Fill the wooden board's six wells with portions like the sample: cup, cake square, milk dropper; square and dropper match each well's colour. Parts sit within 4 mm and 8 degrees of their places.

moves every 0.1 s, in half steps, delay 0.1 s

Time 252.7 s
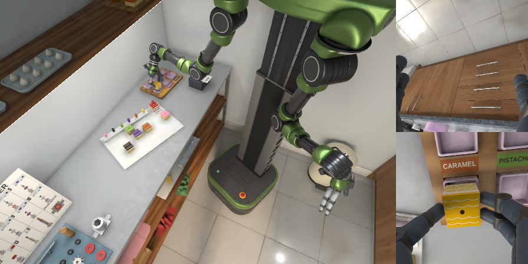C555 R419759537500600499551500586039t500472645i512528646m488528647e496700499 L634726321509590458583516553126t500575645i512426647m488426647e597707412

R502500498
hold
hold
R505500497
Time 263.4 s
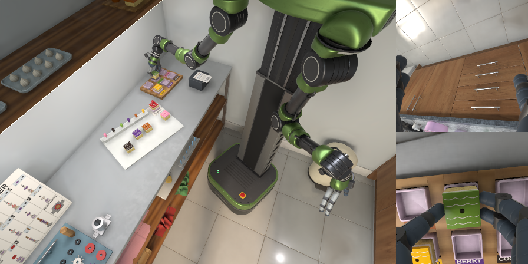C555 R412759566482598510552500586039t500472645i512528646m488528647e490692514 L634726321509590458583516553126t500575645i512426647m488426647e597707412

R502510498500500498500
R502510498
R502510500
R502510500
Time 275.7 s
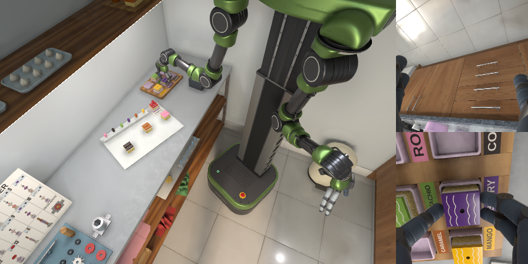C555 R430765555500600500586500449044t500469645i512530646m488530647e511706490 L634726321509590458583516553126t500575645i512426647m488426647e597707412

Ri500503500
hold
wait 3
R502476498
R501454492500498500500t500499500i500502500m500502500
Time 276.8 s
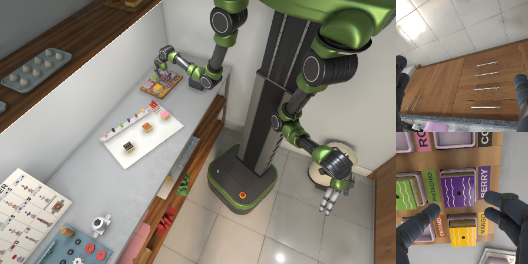C555 R430756551500600500588500452054t500464645i512535646m488535647e512707488 L634726321509590458583516553126t500575645i512426647m488426647e597707412

R482468382498458500500
R482480382498454500500
R481486386498454500500
R481490386498452502500
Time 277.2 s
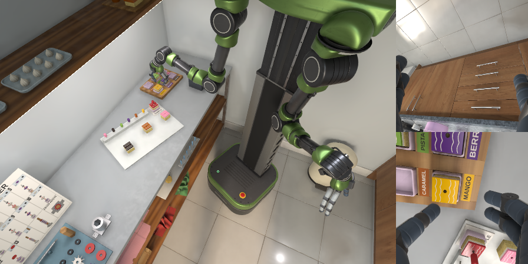C555 R426749531500600500596500473054t500464645i512535646m488536647e516708482 L634726321509590458583516553126t500575645i512426647m488426647e597707412

R481494388498452502500
R483496387498452502500
R483498389498452500500
R483498389500452500500
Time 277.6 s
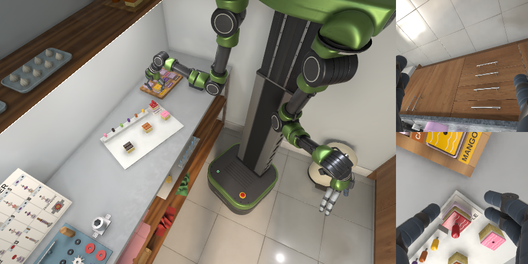C555 R423748512500600500600500501054t500464645i512535646m488536647e518709479 L634726321509590458583516553126t500575645i512426647m488426647e597707412

R483500387498452500500
R481502386498452500500
R481504386498454502500
R481506386498452502500
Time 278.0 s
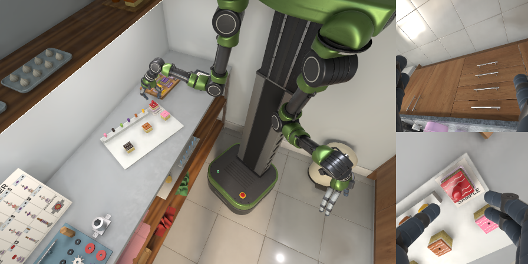C555 R420748492500600500596499529054t500464645i512535646m488536647e518709477 L634726321509590458583516553126t500575645i512426647m488426647e597707412

R483508387498452502500
R483512387498454500500
R481520386500458500500
R483528389500464500500
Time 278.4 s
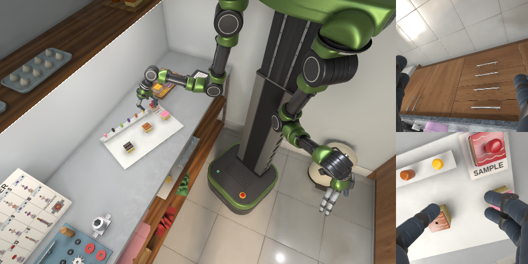C555 R416750473500600500584500554054t500464645i512535646m488536647e515708476 L634726321509590458583516553126t500575645i512426647m488426647e597707412

R484538403498474502500
R488544424498484502500
R493544452
R497538473
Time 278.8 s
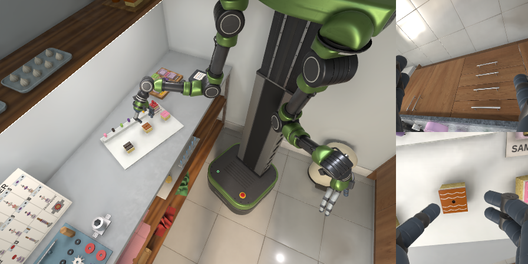C555 R413756455500600500573500568054t500464645i512535646m488536647e511708474 L634726321509590458583516553126t500575645i512426647m488426647e597707412

R500524490
R503512496
R502502500
hold
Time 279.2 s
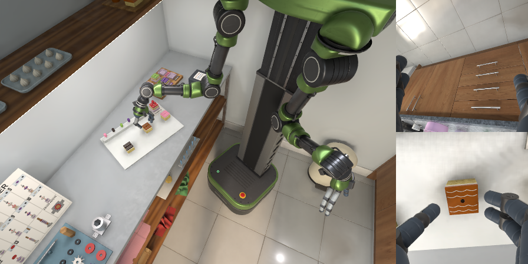C555 R412761452500600500572500569054t500464645i512535646m488536647e511708473 L634726321509590458583516553126t500575645i512426647m488426647e597707412

hold
R504510503
R504520503
R504530503
R504532503t500504500i500496500m500496500
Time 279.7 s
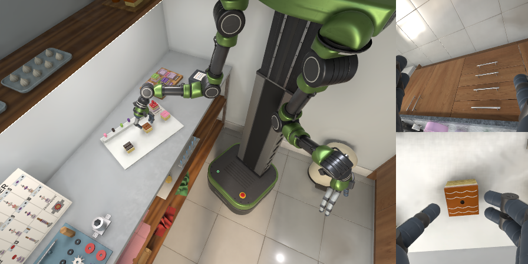C555 R413763452500600500572500569054t500464645i512535646m488536647e511708473 L634726321509590458583516553126t500575645i512426647m488426647e597707412

R502526502500498500500t500505500i500490501m500490500
R502520500i500496500m500495500
R500510500t500505500i500495500m500495500
Rt500505500i500496500m500496500
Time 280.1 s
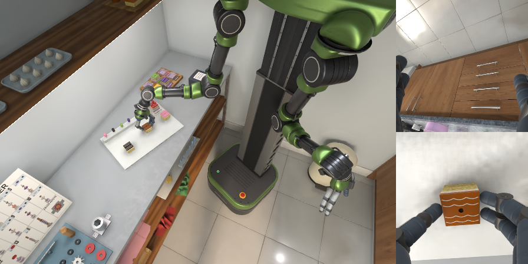C555 R413768452500600500572500570044t500468645i512529647m488529647e511708473 L634726321509590458583516553126t500575645i512426647m488426647e597707412

Rt500501500i500499500m500498500
Rt500502499i500498499m500497499
hold
R502496500t500503499i500497499m500496499
R502478502t500503500i500497500
R501456506m500497500
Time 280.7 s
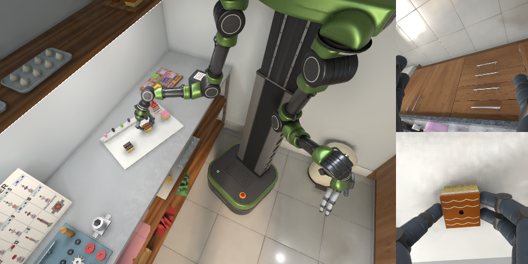C555 R413768452500600500572500570041t500470645i512528646m488528646e511708473 L634726321509590458583516553126t500575645i512426647m488426647e597707412

R499430524
R498414544500498500500
R492414574500494500500
R490424596500492500500
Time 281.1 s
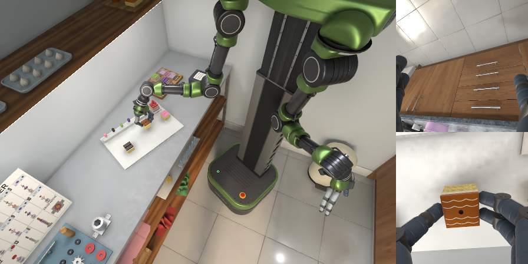C555 R412759455500600500572500570040t500470645i512527646m488527647e511708474 L634726321509590458583516553126t500575645i512426647m488426647e597707412

R488442616500490500500
R487458624500490498500
R485470630500488500500
R485480632500488500500
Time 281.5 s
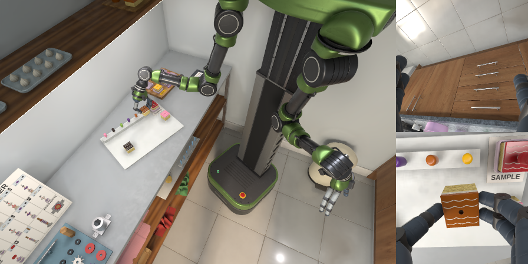C555 R410748473500600499568501574039t500470645i512527646m488527647e507707477 L634726321509590458583516553126t500575645i512426647m488426647e597707412

R485486632500488500500
R487490632502488500500
R487496632502488500500
R487498632502490500500
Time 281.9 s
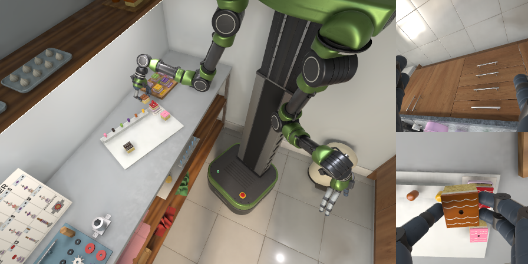C555 R407745495500600499562501578039t500471645i512527646m488527647e499704484 L634726321509590458583516553126t500575645i512426647m488426647e597707412

R485502632500490500500
R487504632500490500500
R487510630500488500500
R488514628502488500500
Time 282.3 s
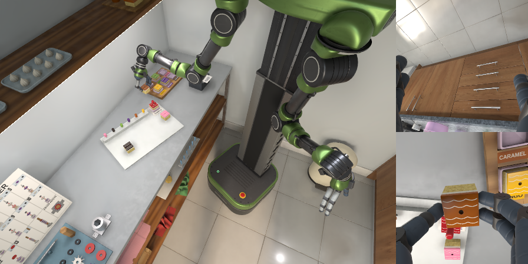C555 R404746518500600499557501582039t500471645i512527646m488527647e491700494 L634726321509590458583516553126t500575645i512426647m488426647e597707412

R487522620502490500500
R489528610
R493536588500496500500
R495542568
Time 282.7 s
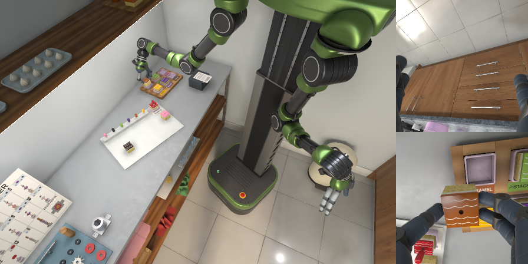C555 R402750539500600499552501585039t500471645i512527646m488527647e482692506 L634726321509590458583516553126t500575645i512426647m488426647e597707412

R498542540502498500500
R500536520
R501524506
hold
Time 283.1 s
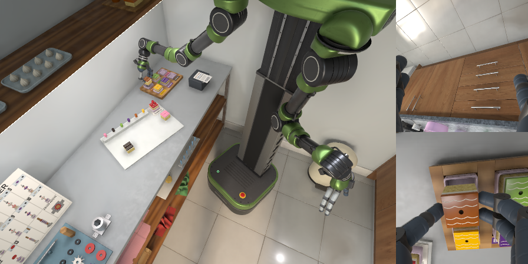C555 R401757548500600500551500586039t500471645i512527646m488527647e478685513 L634726321509590458583516553126t500575645i512426647m488426647e597707412

hold
hold
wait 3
R504496499
hold
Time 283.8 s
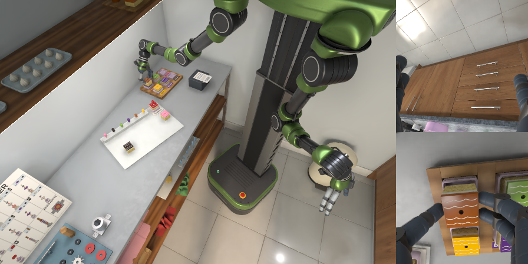C555 R401759548500600500551500586039t500471645i512527646m488527647e477685513 L634726321509590458583516553126t500575645i512426647m488426647e597707412

hold
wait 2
R500500498
R498504500
R498506500
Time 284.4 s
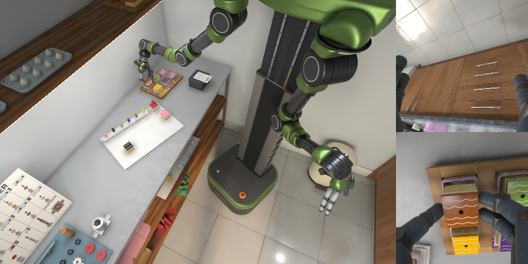C555 R401759548500600500551500586039t500471645i512527646m488527647e478685513 L634726321509590458583516553126t500575645i512426647m488426647e597707412

R500508500
R502508500
R502510498
R502510498
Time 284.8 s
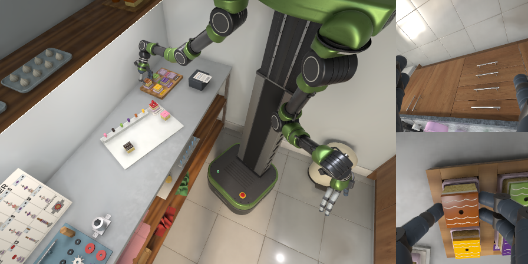C555 R401761548500600500551500586039t500471645i512527646m488527647e477684513 L634726321509590458583516553126t500575645i512426647m488426647e597707412

R502510498
R504510501
R504510501
R502510500
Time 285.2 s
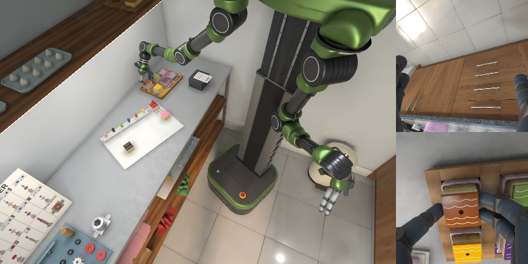C555 R401763548500600500551500586039t500471645i512527646m488527647e476684514 L634726321509590458583516553126t500575645i512426647m488426647e597707412

R502510498
R502506498t500501500i500499500m500499500
Rt500499500i500501500m500501500
Rt500498500i500502500m500502500
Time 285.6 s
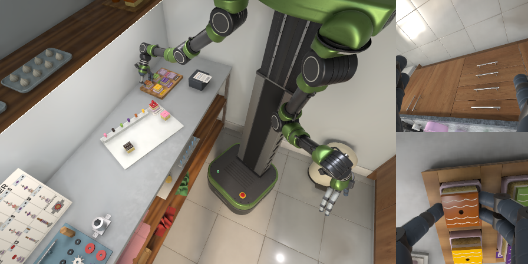C555 R401765548500600500551500586039t500471645i512527646m488527647e475683514 L634726321509590458583516553126t500575645i512426647m488426647e597707412

Rt500496500i500504500m500504500
Rt500495500i500505500m500505500
Ri500505500m500506500
Ri500504500
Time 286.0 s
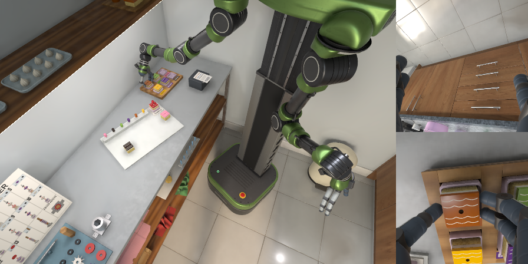C555 R401765548500600500551500586046t500467645i512530646m488530647e475683514 L634726321509590458583516553126t500575645i512426647m488426647e597707412

hold
hold
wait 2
R502478498
R502458488t500499500i500502500m500501500
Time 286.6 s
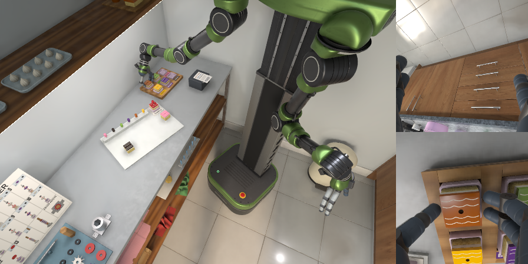C555 R401765548500600500551500586052t500465645i512534646m488534647e475683514 L634726321509590458583516553126t500575645i512426647m488426647e597707412

R498450457500502500500
R497456420
R495468389500504500500t500499500
R494478373500506500500
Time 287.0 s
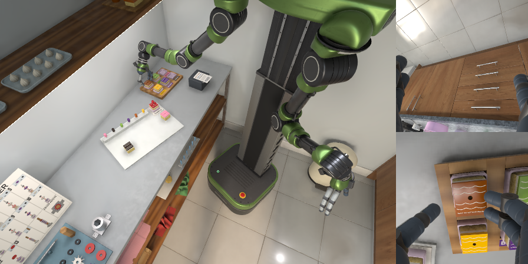C555 R400758543500600500552500586054t500464645i512535646m488535647e479688509 L634726321509590458583516553126t500575645i512426647m488426647e597707412

R493486366500508500500
R493490366498510500500
R493492366498510500500
R493494366498510502500
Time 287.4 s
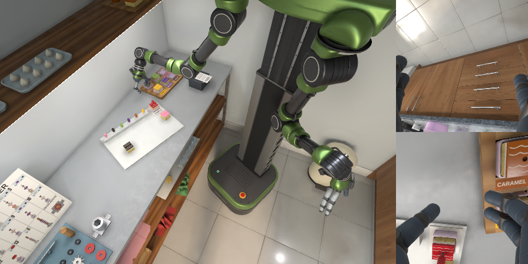C555 R399756520500600501555499583055t500464645i512535646m488535647e485696496 L634726321509590458583516553126t500575645i512426647m488426647e597707412

R493496366500510502500
R493498366500510502500
R493498366500510500500
R493498366498512500500
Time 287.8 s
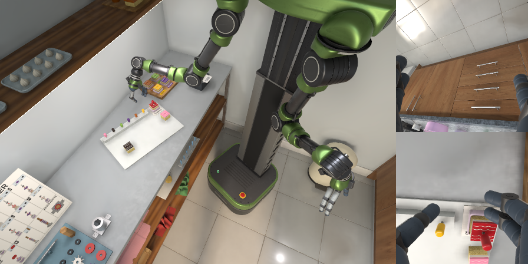C555 R397755498500600500560500580055t500464645i512536646m488535647e490701486 L634726321509590458583516553126t500575645i512426647m488426647e597707412

R493496366500512500500
R493498366500512500500
R493498366500510502500
R493498368498510502500
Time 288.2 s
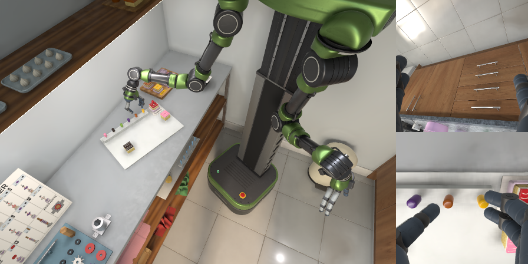C555 R395755474501600500566499575055t500464645i512536646m488535647e492702479 L634726321509590458583516553126t500575645i512426647m488426647e597707412

R493500368498510502500
R493500366498510500500
R493502366500510500500
R493502368500510502500
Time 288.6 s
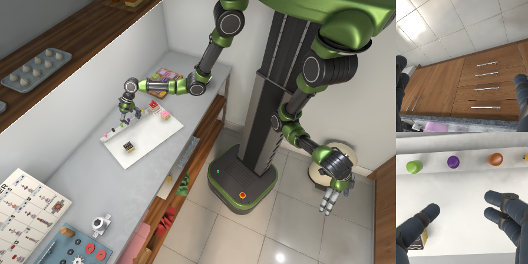C555 R394755452500600500570500571055t500464645i512536646m488535647e492702472 L634726321509590458583516553126t500575645i512426647m488426647e597707412

R493506375500508502500
R494510381500506502500
R495512397
R496516414498502500500
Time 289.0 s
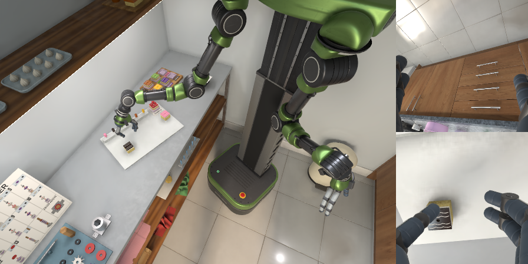C555 R392756430500600500574500568055t500464645i512536646m488535647e488700464 L634726321509590458583516553126t500575645i512426647m488426647e597707412

R497520438
R500522459
R500516480
hold
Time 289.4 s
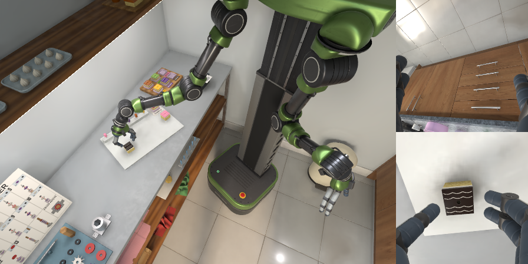C555 R391760417501600500574500567055t500464645i512536646m488535647e485697459 L634726321509590458583516553126t500575645i512426647m488426647e597707412

hold
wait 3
R502498502
R501498504
hold
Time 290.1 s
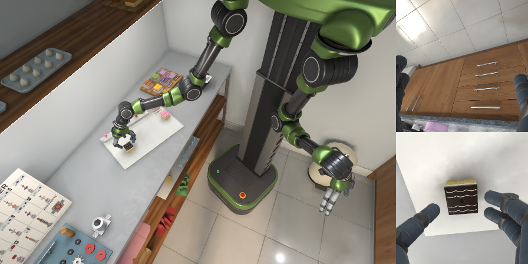C555 R391761416500600499574500567055t500464645i512536646m488535647e484697458 L634726321509590458583516553126t500575645i512426647m488426647e597707412

hold
hold
R502510498
R504520499
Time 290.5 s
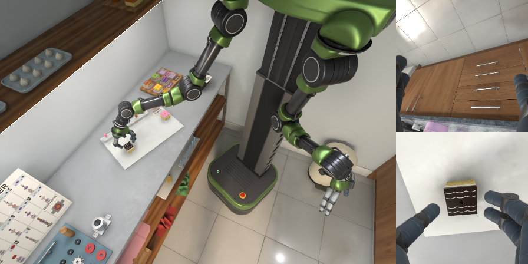C555 R391761416500600499574500567055t500464645i512536646m488535647e484697459 L634726321509590458583516553126t500575645i512426647m488426647e597707412

R504530499
R504532499t500504500i500496500m500496500
R502528500t500510500i500490500m500495500
R502520500t500505500i500495500m500495500
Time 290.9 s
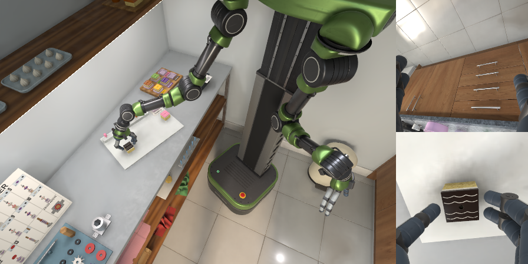C555 R391766416501600500574500567051t500465645i512534646m488533647e484697458 L634726321509590458583516553126t500575645i512426647m488426647e597707412

R500510500t500505500i500495500m500495500
Rt500498500i500500501m500495500
Rt500503500i500498500m500498500
Rt500504499i500497499m500499499
Rt500505499i500497499m500499499
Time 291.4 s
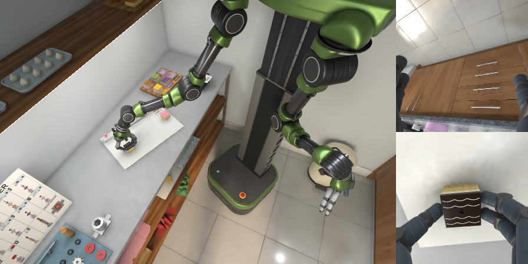C555 R391768416500600499574500567042t500470645i512529647m488529647e483696458 L634726321509590458583516553126t500575645i512426647m488426647e597707412

R502496502m500498499
R501476504m500497500
R504452509
R509424526i500497500
R517410550
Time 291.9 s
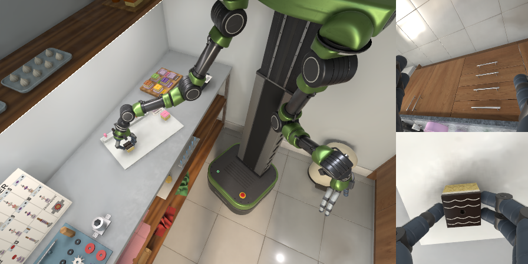C555 R391765416500600499574500567040t500471645i512529646m488529647e484697459 L634726321509590458583516553126t500575645i512426647m488426647e597707412

R527412581500498500500
R533424604500496500500
R540444620500494500500
R541460628502492500500
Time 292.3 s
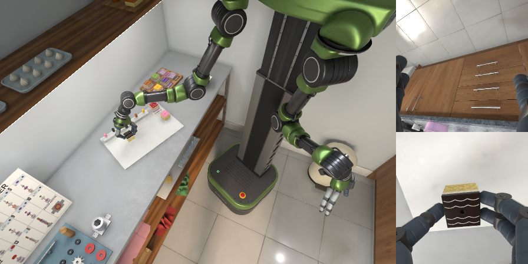C555 R395751428500600499574501568040t500472645i512528647m488528647e491701464 L634726321509590458583516553126t500575645i512426647m488426647e597707412

R542474632502492498500
R542482634500492498500
R544490635500492498500
R544494635500492500500
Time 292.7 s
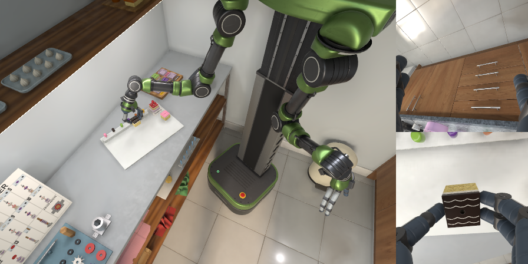C555 R402746450500600500571500571039t500472645i512528647m488528647e499705472 L634726321509590458583516553126t500575645i512426647m488426647e597707412

R544498635500490500500
R544498635500490500500
R544498633502492498500
R544498633502492498500
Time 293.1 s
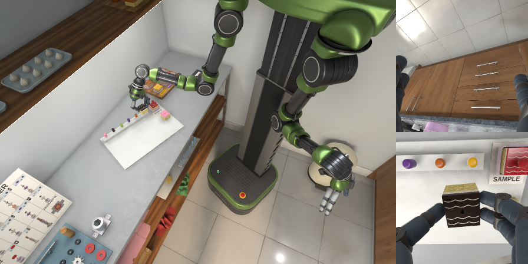C555 R409745473500600499567501575039t500472645i512528647m488528647e505706477 L634726321509590458583516553126t500575645i512426647m488426647e597707412

R544500633502492500500
R544500635500492500500
R544500635500492500500
R544498635500490498500
